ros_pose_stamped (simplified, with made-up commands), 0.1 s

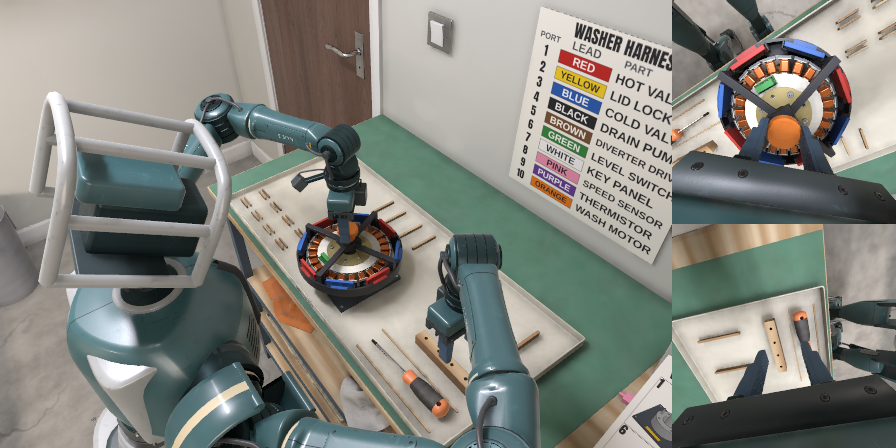R 407 -233 156, 0 1 -100, -100 -1 0, 46. L 426 119 143, 0 -1 -100, 67 74 -1, 42. Base. Camera 18 -561 878, 36 65 -67, 83 -55 -7
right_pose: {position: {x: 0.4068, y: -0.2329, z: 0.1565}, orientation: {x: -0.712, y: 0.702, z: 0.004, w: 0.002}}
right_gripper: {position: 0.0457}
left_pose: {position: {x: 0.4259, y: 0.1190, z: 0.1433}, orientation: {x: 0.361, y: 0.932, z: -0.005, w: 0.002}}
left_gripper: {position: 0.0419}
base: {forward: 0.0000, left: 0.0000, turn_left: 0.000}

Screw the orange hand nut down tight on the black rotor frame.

right_pose: {position: {x: 0.4069, y: -0.2328, z: 0.1565}, orientation: {x: -0.712, y: 0.702, z: 0.004, w: 0.002}}
left_pose: {position: {x: 0.4261, y: 0.1200, z: 0.1433}, orientation: {x: 0.361, y: 0.932, z: -0.005, w: 0.002}}
left_gripper: {position: 0.0529}
base: {forward: 0.0001, left: -0.0002, turn_left: -0.001}
